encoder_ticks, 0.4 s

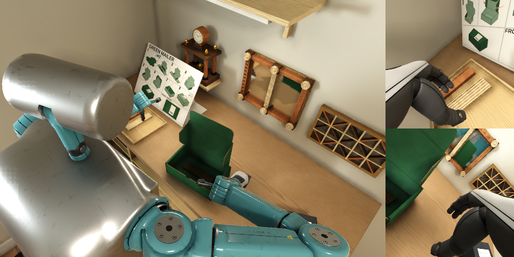R joints 84 56 -115 136 18 -73 99, 391 -207 159, 9 0 -100, 100 0 9, 68, tips 15 5 124, 21 88 125, 4 88 126. L joints 23 24 -13 87 -13 -95 87, 487 428 78, 11 4 -99, -16 -99 -6, 50, tips 15 -14 124, 21 -79 125, 4 -79 125. Torso joints 443. Base. Camera -79 -398 1000, 53 44 -73, 64 -77 0
3003,2690,739,3592,2256,1212,3173,68,15,5,124,21,88,125,4,88,126,2307,2323,1900,3036,1896,967,3039,50,15,-14,124,21,-79,125,4,-79,125,443,0,0,2048

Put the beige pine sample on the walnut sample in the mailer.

3003,2690,739,3591,2256,1213,3173,68,15,6,124,21,89,125,4,87,126,2358,2318,1902,2911,1913,1001,3037,50,16,-14,124,21,-79,125,4,-79,125,443,0,0,2048
